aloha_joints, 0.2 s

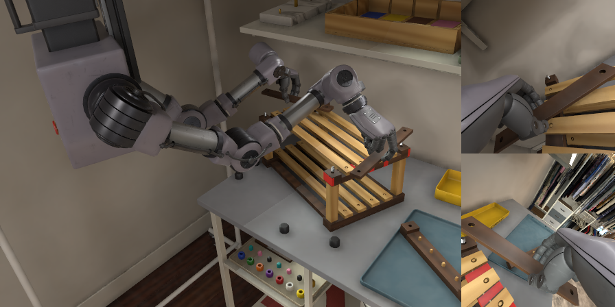R joints 47 -12 63 -45 -94 67, 659 -265 267, 6 -1 -100, 36 -93 3, 26, tips 15 26 124, 22 67 125, 5 67 125, -12 43 55, -28 40 51. L joints 38 -15 79 -31 -80 26, 664 199 250, 6 1 -100, -91 -42 -6, 26, tips 15 -26 124, 22 -67 125, 5 -67 125, -12 -43 55, -28 -40 51. Torso joints 689. Base. Camera -35 -1016 924, 29 79 -54, 91 -41 -11
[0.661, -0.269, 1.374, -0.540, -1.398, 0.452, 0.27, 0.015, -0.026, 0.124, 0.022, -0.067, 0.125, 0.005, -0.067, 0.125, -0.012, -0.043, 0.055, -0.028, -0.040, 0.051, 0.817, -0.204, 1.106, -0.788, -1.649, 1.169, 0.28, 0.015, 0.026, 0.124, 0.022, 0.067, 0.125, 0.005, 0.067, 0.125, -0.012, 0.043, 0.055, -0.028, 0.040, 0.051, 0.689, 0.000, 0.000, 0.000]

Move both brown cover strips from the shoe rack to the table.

[0.655, -0.273, 1.381, -0.543, -1.400, 0.452, 0.12, 0.018, -0.051, 0.116, 0.021, -0.054, 0.121, 0.005, -0.055, 0.121, -0.012, -0.043, 0.055, -0.028, -0.041, 0.051, 0.810, -0.204, 1.116, -0.789, -1.652, 1.164, 0.12, 0.018, 0.051, 0.116, 0.021, 0.054, 0.122, 0.005, 0.055, 0.121, -0.012, 0.043, 0.056, -0.028, 0.040, 0.051, 0.689, -0.014, -0.004, 0.000]
